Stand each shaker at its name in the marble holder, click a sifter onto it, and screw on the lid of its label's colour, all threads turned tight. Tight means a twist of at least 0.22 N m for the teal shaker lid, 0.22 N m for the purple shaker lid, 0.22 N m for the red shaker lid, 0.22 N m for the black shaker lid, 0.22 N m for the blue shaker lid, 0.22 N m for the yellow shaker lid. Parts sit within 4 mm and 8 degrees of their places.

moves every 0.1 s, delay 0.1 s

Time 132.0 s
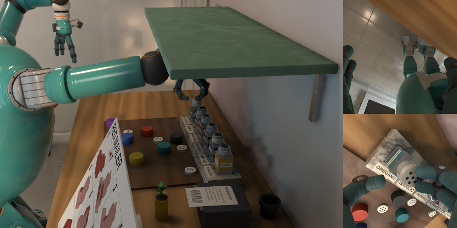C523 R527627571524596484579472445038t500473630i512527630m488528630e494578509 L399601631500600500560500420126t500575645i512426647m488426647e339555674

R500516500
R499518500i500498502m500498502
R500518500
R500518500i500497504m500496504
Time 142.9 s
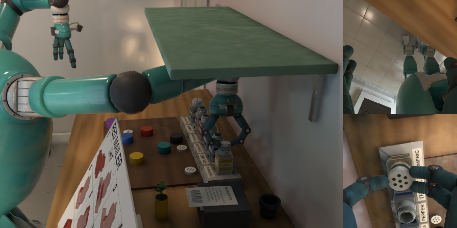C523 R543626481501599484400500496025t500478629i512520630m488520631e483573447 L402601614500600500560500420126t500575645i512426647m488426647e342555657

R500505499511500500500
R500503500506500500500
hold
Rt500512495
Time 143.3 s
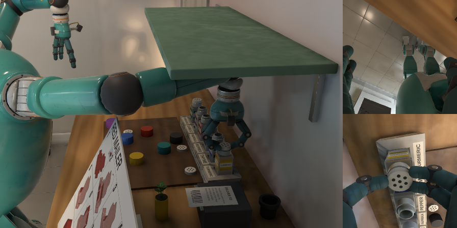C523 R543627481501600500400501496025t500477629i512519630m488520630e479572442 L402601614500600500560500420126t500575645i512426647m488426647e342555657

hold
Rt500509497i500492497m500491496
R500501500t500503499i500497499m500497499
Rt500499500i500501500m500501500
R500501501500500499500t500498500i500502500m500502500
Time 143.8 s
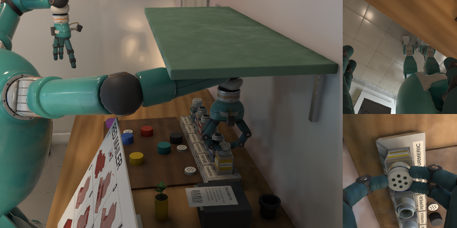C523 R543627481501600501400501496025t500477629i512519630m488520630e479572442 L402601614500600500560500420126t500575645i512426647m488426647e342555657

Rt500497500i500504500m500504500
R500500500t500496500i500504500m500504500
R501500500500500502500i500504500
R502499500499500508500i500504500m500503500
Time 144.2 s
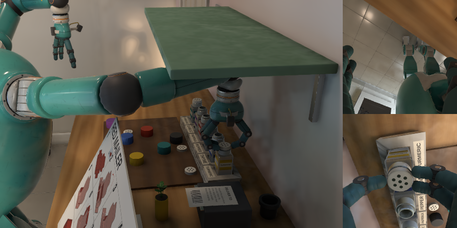C523 R543627481501600501400501496033t500473629i512523630m488524631e479572442 L402601614500600500560500420126t500575645i512426647m488426647e342555657

R504497500499499515500
R505497501499499518500
R506498501499500518500
R502502499500500500500t500501500 L502500499
